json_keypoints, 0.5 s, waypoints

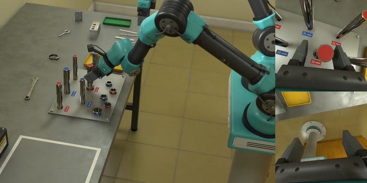R 582 -275 213, 0 0 -100, 0 -100 0, 94. L 752 40 76, 74 10 -67, 13 -99 0, 60. Camera 337 1630 1122, 11 -82 -57, -98 -17 6
{"right": {"points": [581.6, -274.7, 333.3, 581.6, -217.7, 213.3, 581.6, -331.7, 213.2]}, "left": {"points": [663.3, 28.1, 156.1, 757.2, 0.6, 76.0, 746.8, 79.6, 76.4]}}

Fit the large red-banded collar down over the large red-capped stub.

{"left": {"points": [663.5, 28.3, 251.2, 758.8, -9.6, 171.1, 745.5, 90.0, 171.3]}}
